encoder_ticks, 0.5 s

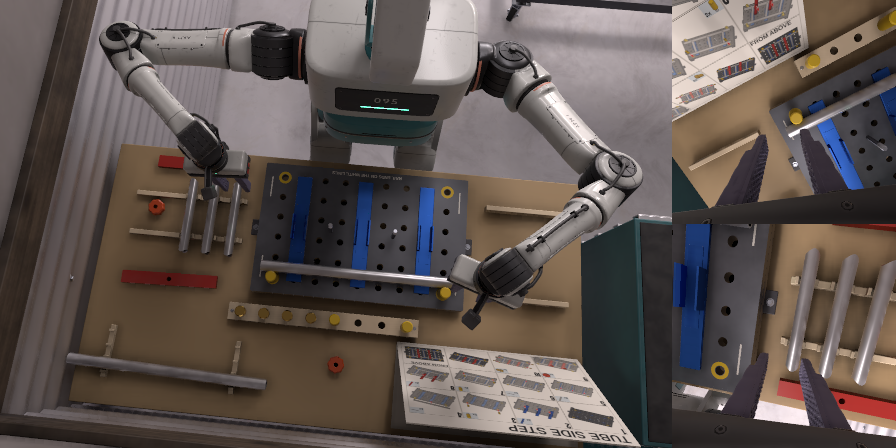R joints 135 93 -122 138 -78 95 46, 280 -327 909, 1 10 -99, 1 -99 -10, 42. L joints 105 37 -84 85 101 -106 -149, 499 200 1016, 0 0 -100, -34 -94 0, 43. Torso joints 293. Base. Camera 649 -53 2110, -24 -3 -97, -8 100 -1
3586,3103,654,3614,1157,3133,2573,42,3246,2464,1092,3012,3201,843,348,43,293,0,0,2048

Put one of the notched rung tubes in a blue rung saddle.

3575,3145,659,3614,1134,3160,2562,42,3246,2463,1091,3012,3200,843,349,43,293,0,0,2048
